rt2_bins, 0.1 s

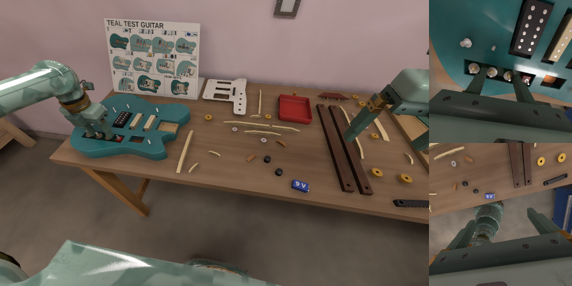R 393 -265 1120, 0 0 -100, 0 -100 0, 110. L 456 471 920, 0 1 -100, 1 -100 -1, 56. Base. Head 10 52. Camera 142 13 1361, 61 11 -79, 17 -98 0

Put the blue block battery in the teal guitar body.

0 128 128 128 128 128 128 0 128 128 128 128 128 128 121 128 128 128 128 128
